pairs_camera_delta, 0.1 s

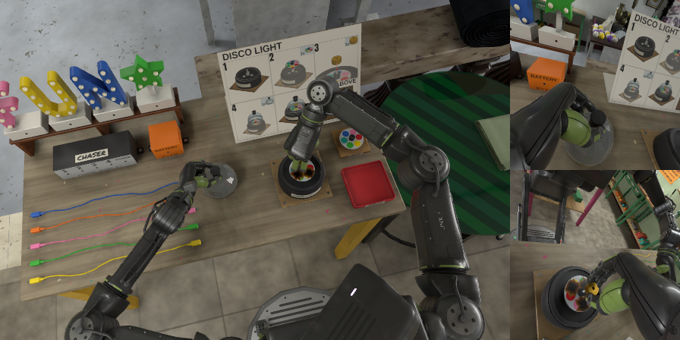R 137 -25 1062, 3 40 92, -46 82 -34, 15, tips 15 33 124, 24 63 125, 5 63 125, -10 43 56, -22 42 51. L -114 6 1088, 72 -10 69, 48 79 -38, 10, tips 15 -29 124, 15 -63 126, 6 -45 63, -10 -43 56, -22 -42 51. Base. Camera 1084, -4 -41 -91

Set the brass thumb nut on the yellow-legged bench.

R: position x=+0 y=+1 z=-1 rotation rx=-0.2 ry=+0.3 rz=-0.1 grip=-15 thumb thumb_x=-1 thumb_y=+12 thumb_z=-4 index index_x=-2 index_y=-7 index_z=-2 middle middle_x=+1 middle_y=-8 middle_z=-3 ring ring_x=+0 ring_y=+0 ring_z=+0 little little_x=+1 little_y=+0 little_z=+0 | L: position x=-1 y=+0 z=+0 rotation rx=+0.0 ry=+0.0 rz=+0.0 grip=-10 thumb thumb_x=+1 thumb_y=-11 thumb_z=-3 index index_x=+2 index_y=+11 index_z=-3 middle middle_x=+0 middle_y=+0 middle_z=+0 ring ring_x=+0 ring_y=+0 ring_z=+0 little little_x=+0 little_y=+0 little_z=+0 | base forward=+0 left=+0 turn_left=+0.0
